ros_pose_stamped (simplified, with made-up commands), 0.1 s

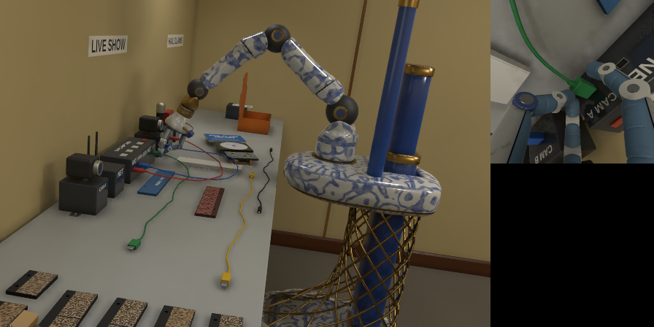R 666 42 51, 40 7 -91, 89 21 41, 22, tips 0 -5 141, 41 3 149, -9 6 147. Base. Camera 253 1698 508, 7 -96 -27, -99 -10 12
pose: {position: {x: 0.6659, y: 0.0423, z: 0.0512}, orientation: {x: 0.609, y: 0.765, z: 0.157, w: 0.139}}
gripper: {position: 0.0218}
thumb: {thumb_x: 0.0000, thumb_y: -0.0049, thumb_z: 0.1412}
index: {index_x: 0.0414, index_y: 0.0028, index_z: 0.1491}
middle: {middle_x: -0.0087, middle_y: 0.0056, middle_z: 0.1468}
base: {forward: 0.0000, left: 0.0000, turn_left: 0.000}

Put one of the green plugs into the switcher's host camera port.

pose: {position: {x: 0.6736, y: 0.0456, z: 0.0541}, orientation: {x: 0.608, y: 0.763, z: 0.164, w: 0.146}}
gripper: {position: 0.0177}
thumb: {thumb_x: 0.0000, thumb_y: 0.0165, thumb_z: 0.1257}
index: {index_x: 0.0214, index_y: 0.0108, index_z: 0.1471}
middle: {middle_x: -0.0082, middle_y: 0.0049, middle_z: 0.1466}
